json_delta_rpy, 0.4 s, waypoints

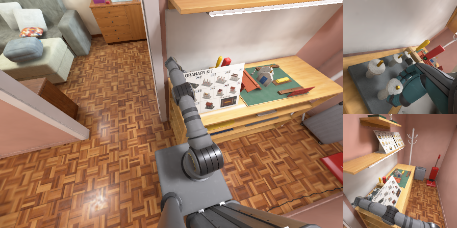R 665 -119 97, 3 1 -100, 26 -97 0, 39, tips 13 10 104, 18 62 105, 3 62 105. Base. Head -15 58. Camera 7 141 715, 51 -14 -85, -26 -97 0

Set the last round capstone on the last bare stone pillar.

{"arm": {"position": {"x": 0.2, "y": -0.1, "z": -11.4}, "grip": 0.30, "thumb": {"thumb_x": 1.2, "thumb_y": 14.0, "thumb_z": -1.9}, "index": {"index_x": -0.7, "index_y": -8.1, "index_z": -1.0}, "middle": {"middle_x": 0.6, "middle_y": -4.6, "middle_z": -1.6}}, "base": {"forward": 0.0, "left": 0.1, "turn_left": 0.0}}
